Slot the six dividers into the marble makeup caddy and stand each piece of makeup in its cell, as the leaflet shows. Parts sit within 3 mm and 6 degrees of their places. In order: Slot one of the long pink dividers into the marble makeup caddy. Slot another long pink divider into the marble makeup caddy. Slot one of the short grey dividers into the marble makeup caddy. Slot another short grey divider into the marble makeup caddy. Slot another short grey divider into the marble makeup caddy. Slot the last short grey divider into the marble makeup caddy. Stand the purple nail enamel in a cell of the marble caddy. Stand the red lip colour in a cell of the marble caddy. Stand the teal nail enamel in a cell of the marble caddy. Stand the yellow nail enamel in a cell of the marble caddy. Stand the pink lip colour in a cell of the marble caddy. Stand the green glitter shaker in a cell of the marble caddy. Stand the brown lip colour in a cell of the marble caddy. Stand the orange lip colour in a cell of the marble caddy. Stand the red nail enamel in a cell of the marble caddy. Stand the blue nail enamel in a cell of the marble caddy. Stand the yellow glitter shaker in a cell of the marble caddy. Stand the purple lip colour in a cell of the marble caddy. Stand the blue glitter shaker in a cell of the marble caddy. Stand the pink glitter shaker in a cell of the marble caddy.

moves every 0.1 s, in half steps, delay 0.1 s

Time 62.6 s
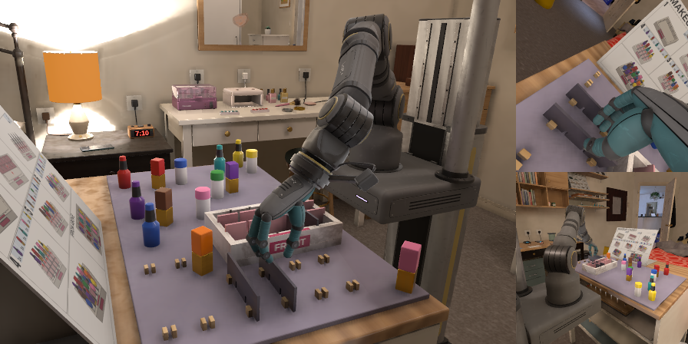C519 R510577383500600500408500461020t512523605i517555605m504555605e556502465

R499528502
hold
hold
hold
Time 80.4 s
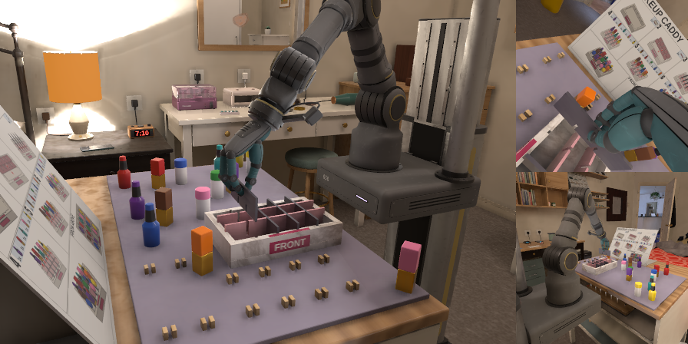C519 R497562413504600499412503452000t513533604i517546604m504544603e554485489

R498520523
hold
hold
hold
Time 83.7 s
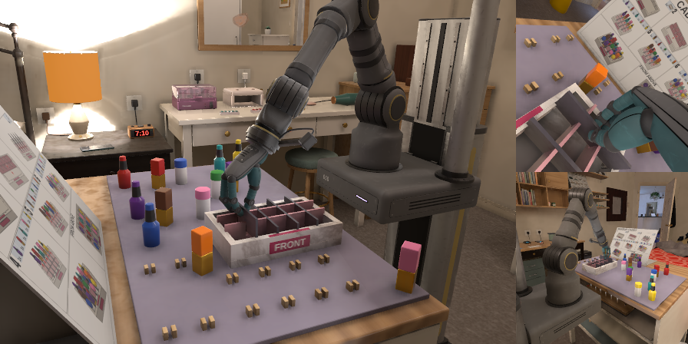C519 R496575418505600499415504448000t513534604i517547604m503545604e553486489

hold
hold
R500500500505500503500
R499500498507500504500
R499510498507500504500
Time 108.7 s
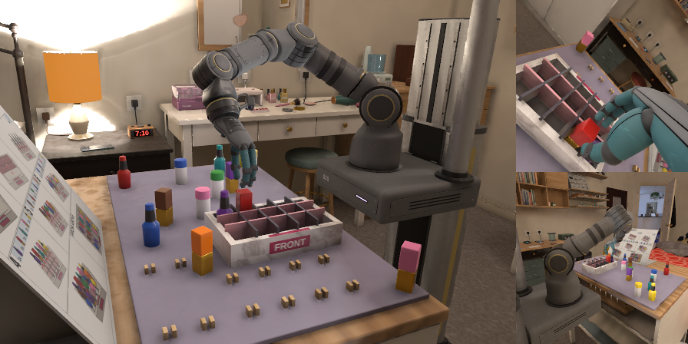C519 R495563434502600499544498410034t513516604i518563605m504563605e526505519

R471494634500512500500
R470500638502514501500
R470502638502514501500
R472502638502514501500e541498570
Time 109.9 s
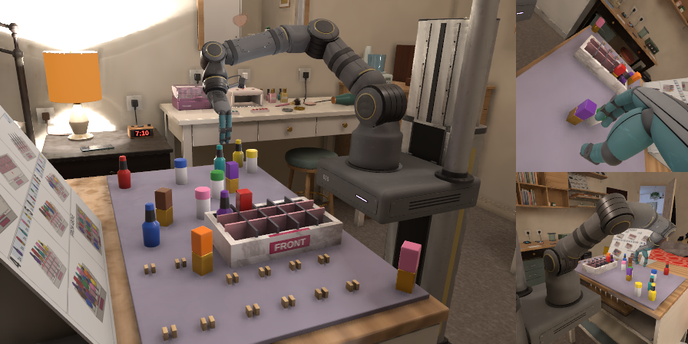C519 R480562503500600500521500402035t512516604i518563605m504563605e545503552

R483518577
R489524546
R495520520
hold
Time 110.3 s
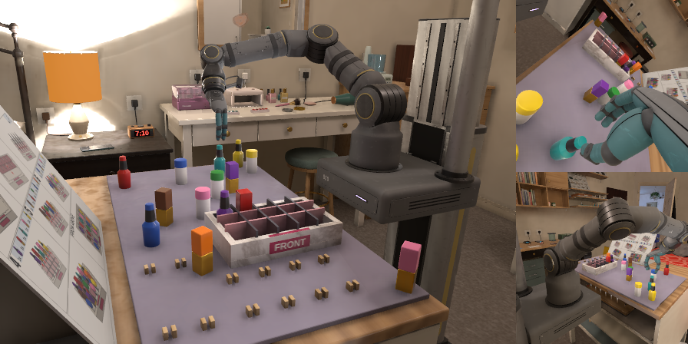C519 R477565519500600500518500402035t512516604i518563605m504563605e546506555

R498504501
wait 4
R499498498
hold
hold
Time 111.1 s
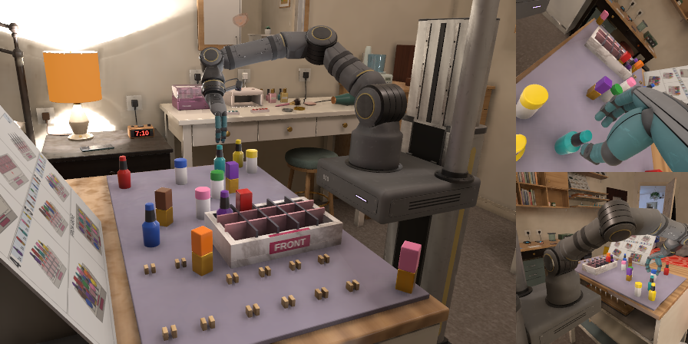C519 R477566520500600500518500402035t512516604i518563605m504563605e545507556

R497514497t500501500i500499500m500498500
R497528497t501504500i500498500m500499500
R497536495t500502500i500499500m500498500
R499532496m500499500
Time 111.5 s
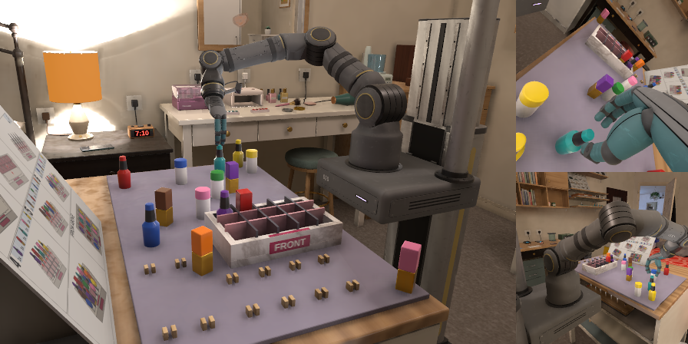C519 R477569519500600500518500402032t513518604i518561605m504562605e545507556

R499522498t500505499i500497500m500498500
Rt500499500i500501500m499500500
Rt500504500i500498500m500499500
Rt500499500m500499500
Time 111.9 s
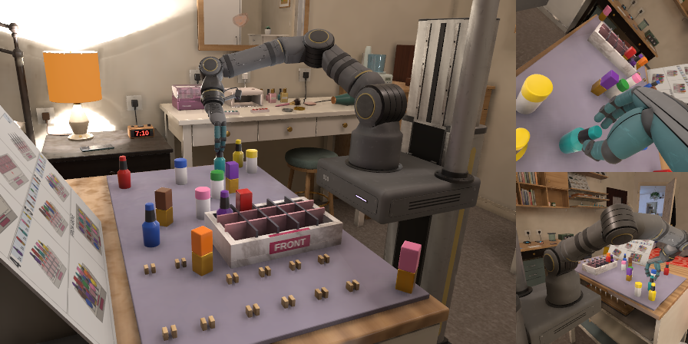C519 R477573519500600500518500402027t513521604i518560605m503560605e544509556

Rt500502500
Rt500504500i500498500m500498500
Rt500505500i501496499m500496499
Rt500506499i501496499
Rt500506499i501496499m500496498
Rt500505499i500496499m500496498
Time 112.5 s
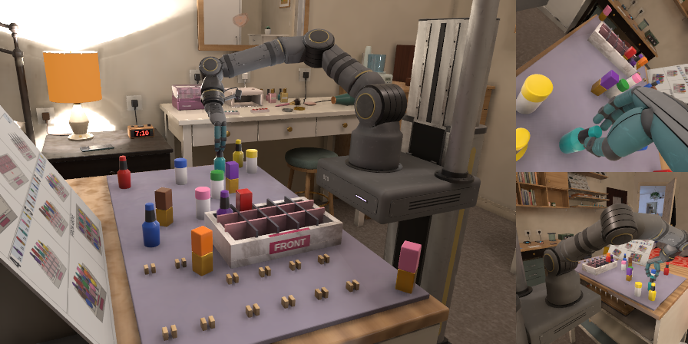C519 R477572519500600500518500402019t513525604i518556604m503557604e544509556

Rt501505500i500496499m500496499
Rt501504500i500496499m500496499
Rt500505499i500496498m500496498
Rt500507498m500496498
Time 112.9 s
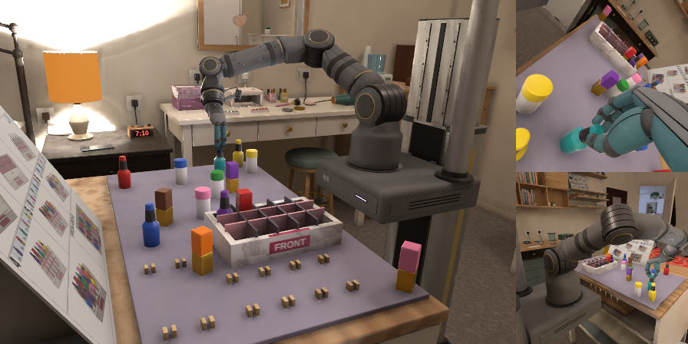C519 R477572519500600500518500402011t513529604i519553604m503552603e544509556

Ri499496499m500496498
Rt499507498
hold
Rt500507498
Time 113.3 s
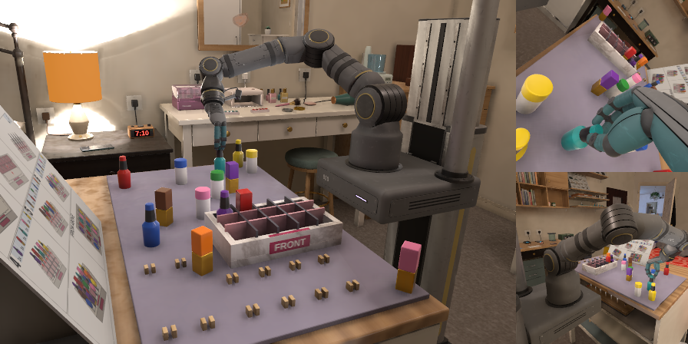C519 R477572519500600500518500402009t513530604i519552603m503551602e544509556

hold
R500498500
R500484500
R501466496
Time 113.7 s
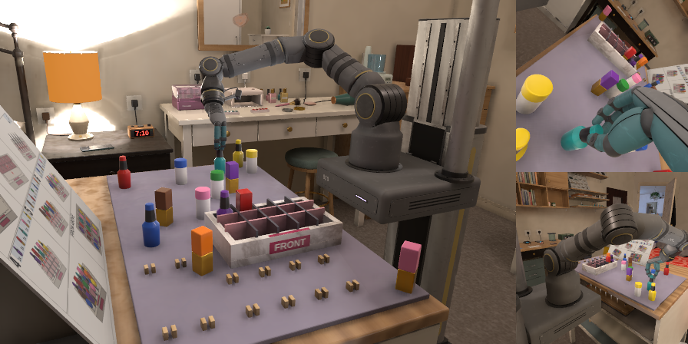C519 R477572519500600500518500402009t512530604i518552603m503551602e544509556

R504440484
R510424468e516472490
R520418441e518462483
R528422418
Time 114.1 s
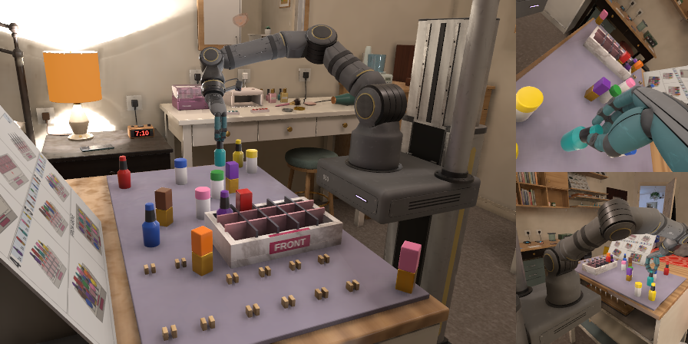C519 R477564517500600500518500402009t512530604i518552603m503551602e546505555

R534436396
R538448385
R541464380
R542472377
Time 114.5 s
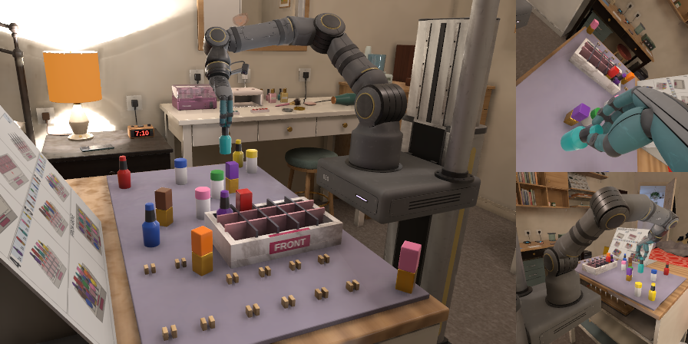C519 R483552501500600501518501402009t512530604i518552603m503551602e549498550

R542480377498500501500
R541484375
R541486375
R541486375
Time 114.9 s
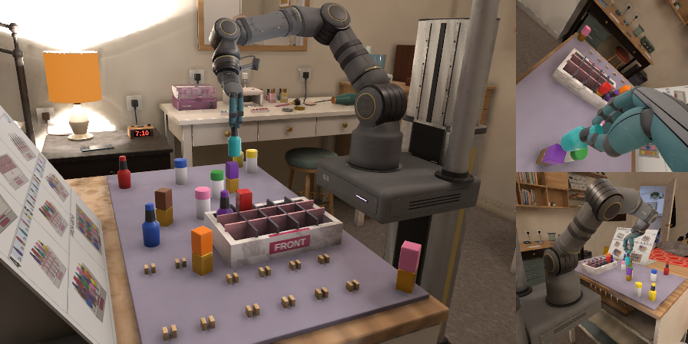C519 R490548480500600501518501402009t512530604i518552603m503551602e549492543

R543484375
R542484377
R542486377
R541486380
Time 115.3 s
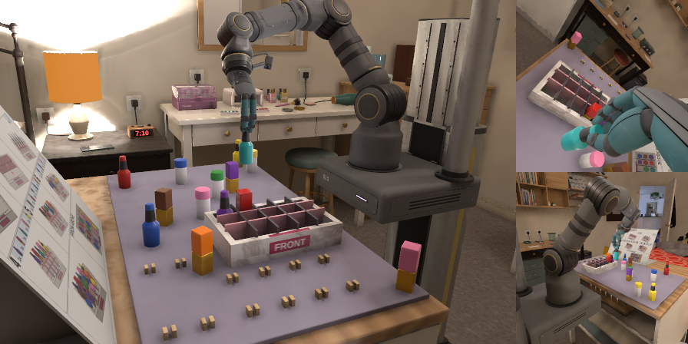C519 R497546458500600501518501402009t512530604i518552603m503551602e548489534

R537490389
R533496404
R523508432
R514518459
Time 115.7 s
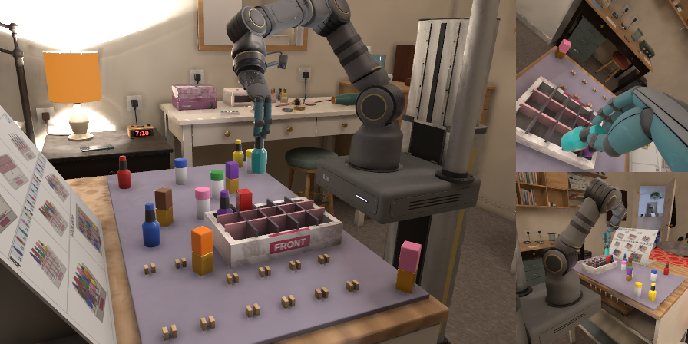C519 R504544438500600501518501402009t512530604i518552603m503551602e545487524

R506516482
hold
R498502501
hold
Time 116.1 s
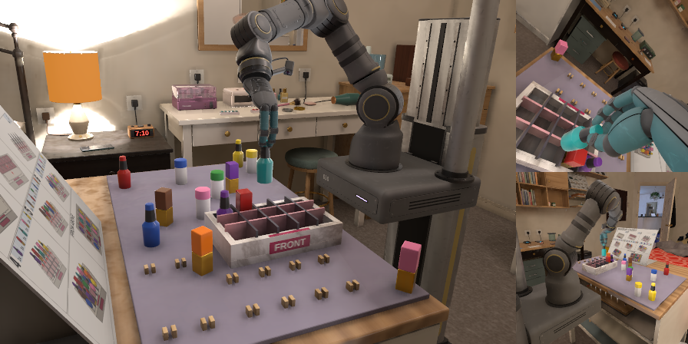C519 R506547433500600500518500402009t512530604i518552603m503551602e543488521

hold
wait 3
R499498502
hold
hold
